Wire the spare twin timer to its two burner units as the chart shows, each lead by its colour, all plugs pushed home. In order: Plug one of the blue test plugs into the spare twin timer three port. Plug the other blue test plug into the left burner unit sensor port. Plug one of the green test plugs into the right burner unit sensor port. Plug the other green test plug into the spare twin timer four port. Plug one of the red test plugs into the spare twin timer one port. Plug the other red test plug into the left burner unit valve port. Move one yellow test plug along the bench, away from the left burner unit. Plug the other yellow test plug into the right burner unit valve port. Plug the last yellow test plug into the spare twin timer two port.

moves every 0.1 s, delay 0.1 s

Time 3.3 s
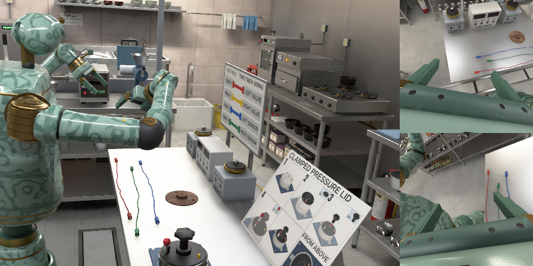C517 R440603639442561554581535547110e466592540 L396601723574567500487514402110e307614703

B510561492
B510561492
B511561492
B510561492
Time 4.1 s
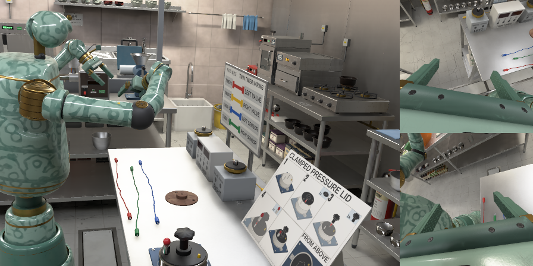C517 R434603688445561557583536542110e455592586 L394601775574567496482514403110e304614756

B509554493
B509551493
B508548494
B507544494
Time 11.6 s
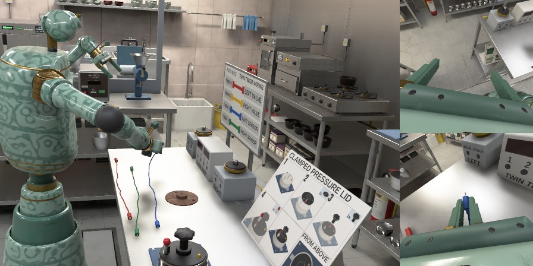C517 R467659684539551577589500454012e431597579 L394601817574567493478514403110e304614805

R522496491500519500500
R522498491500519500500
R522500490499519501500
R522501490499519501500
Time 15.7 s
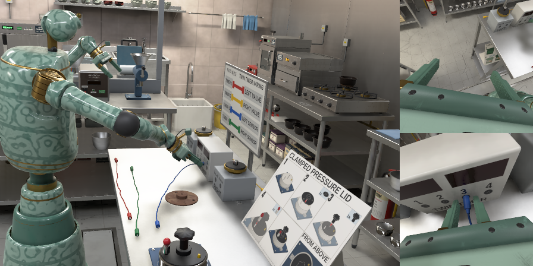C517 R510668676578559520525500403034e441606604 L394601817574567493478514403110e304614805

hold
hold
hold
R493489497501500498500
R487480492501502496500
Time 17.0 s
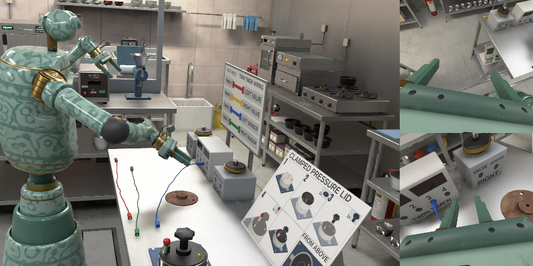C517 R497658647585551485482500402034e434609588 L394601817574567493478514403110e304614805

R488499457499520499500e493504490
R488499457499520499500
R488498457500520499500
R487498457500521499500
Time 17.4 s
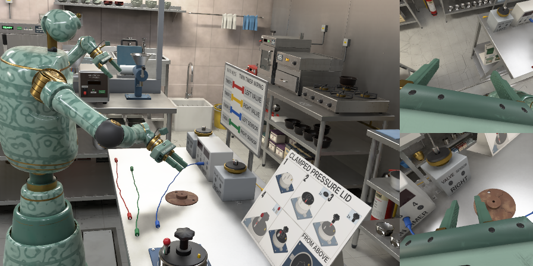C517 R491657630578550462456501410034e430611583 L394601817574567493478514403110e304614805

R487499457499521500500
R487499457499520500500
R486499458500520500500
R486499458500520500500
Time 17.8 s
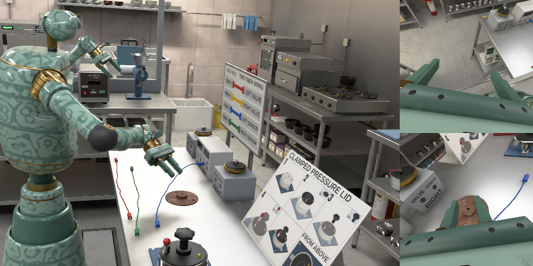C517 R485657613565549442433501426034e425613578 L394601817574567493478514403110e304614805

R486499458500520501500e492498489
R485499458500520501500e493495489
R485499458501521501500
R485500459501521501500
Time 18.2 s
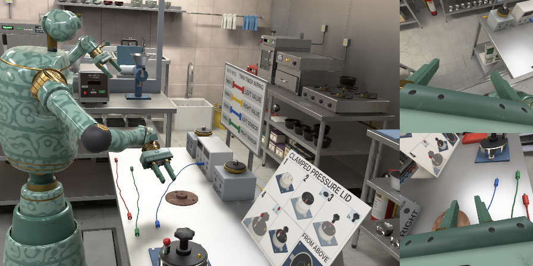C517 R479656596546550427415501448034e422611573 L394601817574567493478514403110e304614805

R486503459501520501500
R487508461501519501500
R489515465502518501500
R491520471502516501500
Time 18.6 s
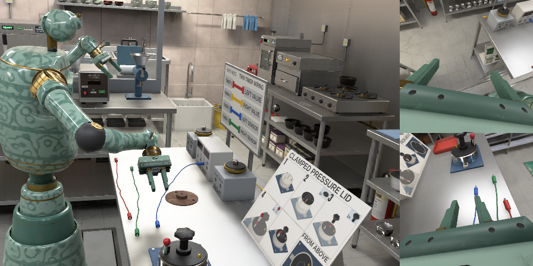C517 R473661578521553418403500476034e419609570 L394601817574567493478514403110e304614805

R495521481502511501500
R498519490502506500500
R499511496
hold
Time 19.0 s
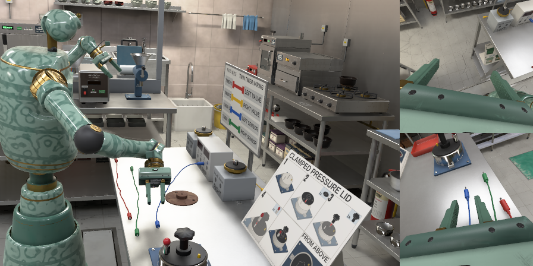C517 R472667574514554417401500484034e418611570 L394601817574567493478514403110e304614805

hold
hold
R502505491
R505510481500499500500
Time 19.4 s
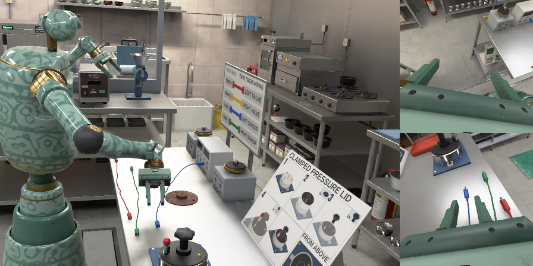C517 R472668573514554417401500483034e418611570 L394601818574567493478514403110e304614805

R506513475
R506513476
R505514481500499500500
R503514487
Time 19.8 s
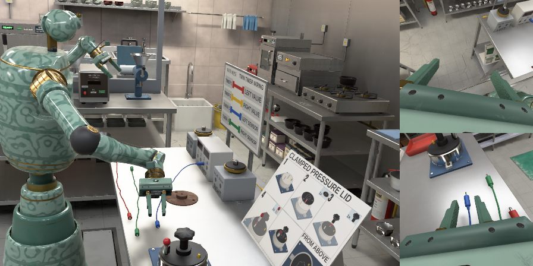C517 R474674563515554417401500483034e416612568 L394601817574567493478514403110e304614805

R502513492
R501510495
R500506498
hold
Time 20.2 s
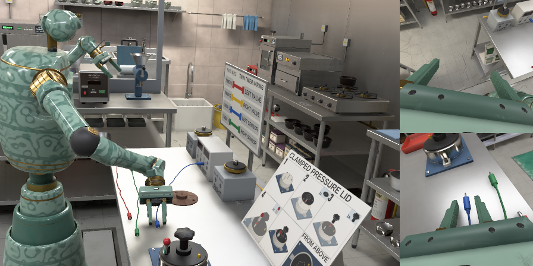C517 R474678561515554417402500482034e415613568 L394601817574567493478514403110e304614805

hold
R500500500501499500466
hold
hold
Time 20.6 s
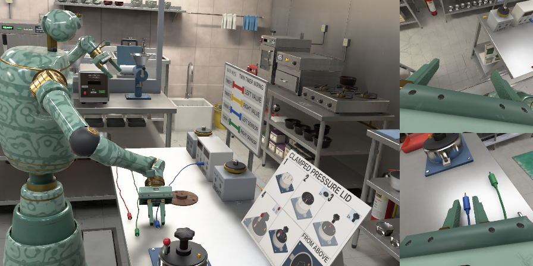C517 R474678561516555418402500481013e415613568 L394601817574567493478514403110e304614805

hold
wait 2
R499488506498498500500
R499477515496494499500
R499473528496490499500
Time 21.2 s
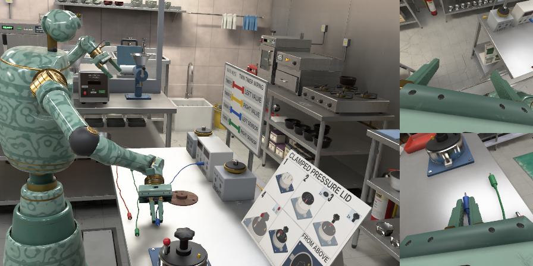C517 R474672565521552417403500476013e415611567 L394601817574567493478514403110e304614805

R500477540496487499500
R501483550497486499500
R502488555498485499500
R502490556498484499500
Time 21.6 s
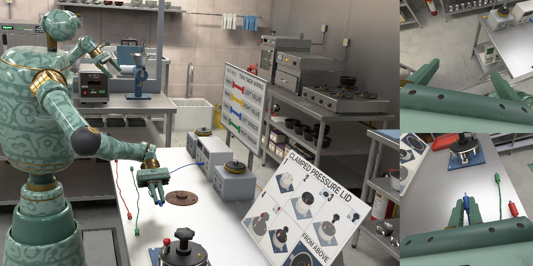C517 R475666583536549421409500458013e417614570 L394601817574567493478514403110e304614805

R502490557498484499500e513511519
R502490557499484499500
R502490557499484499500
R501491557499484499500
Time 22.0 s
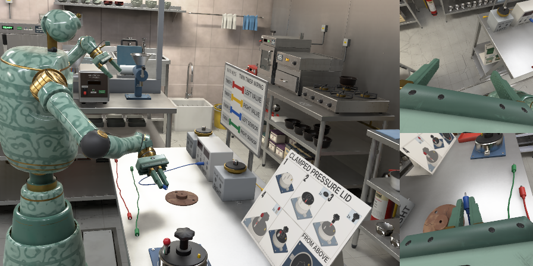C517 R477661610556547432423500436013e422619579 L394601817574567493478514403110e304614805

R501492557499484499500
R501493558500484500500
R501494558500484500500e514504530
R500495558500483500500e516499530
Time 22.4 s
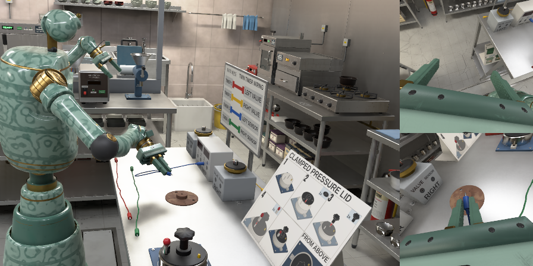C517 R478659631569547445437500422013e428624591 L394601817574567493478514403110e304614805

R500496558500483500500e516497531
R500497559500483500500e516495533
R500498559501484500500e515492534
R499499559501484501500e514490534
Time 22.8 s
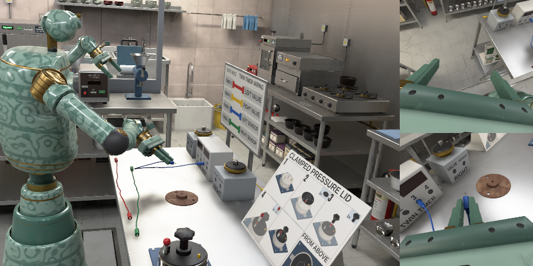C517 R479658659581547464460500408013e435622605 L394601817574567493478514403110e304614805

R499500559501483501500e513489534
R499501559501483501500e512487534
R499502559501483502500
R499503559500483502500
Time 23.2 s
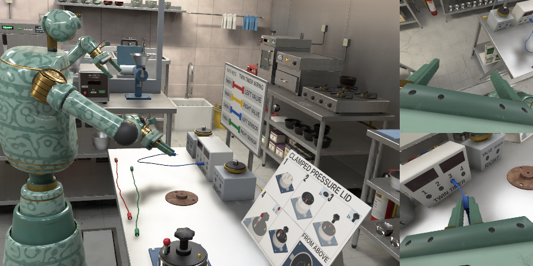C517 R480658681586548482479500402013e440617620 L394601817573567493478514403110e304614805

R499504559500483502500
R498504559501483502500
R498503559501483502500e502485534
R499504558500483502500e500485534
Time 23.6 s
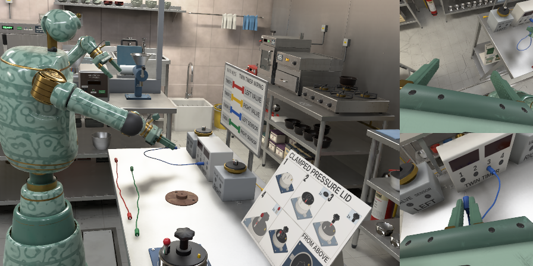C517 R480660706587550502503500400013e441613635 L394601817573567493478514403110e304614805

R502506555500484502500e497487532
R509511545500486503500
R517514533501488503500
R519514519501492503500
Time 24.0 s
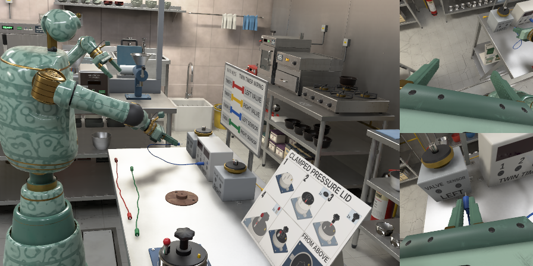C517 R486665726583553520524500403013e440609647 L394601818574567493478514403110e304614805

R516511509500495502500
R510506503
R504502500
hold
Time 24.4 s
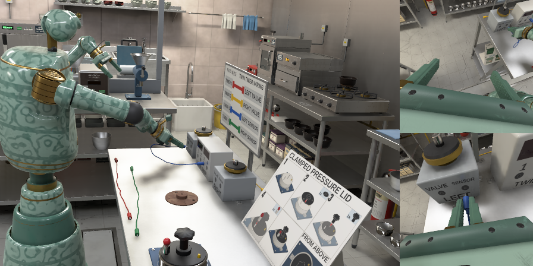C517 R489667727581554522526500404013e440609649 L394601817574567493478514403110e304614805

hold
hold
R504500500500500502500
R508500501
R508499502
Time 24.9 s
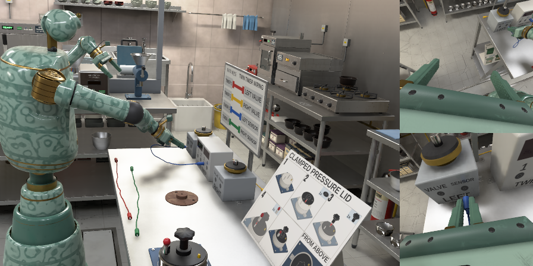C517 R491668728580555522526500404013e440608649 L394601817574567493478514403110e304614805

R506499502
R507499501
R507499501
R508499502
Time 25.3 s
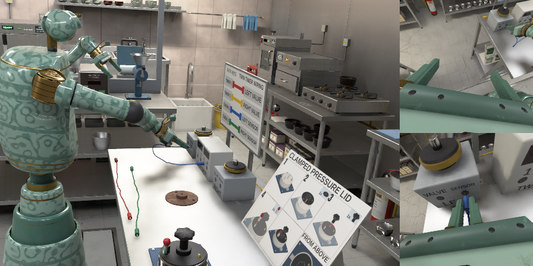C517 R493668728580555522527500404013e439608650 L394601817574567493478514403110e304614805

R510499502500500500500
R511499502
R510499502
hold
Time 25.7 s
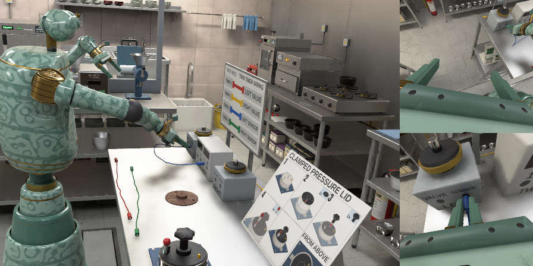C517 R495667729580556522527500404013e439608651 L394601817574567493478514403110e304614805

hold
hold
hold
R502500499
R499500499
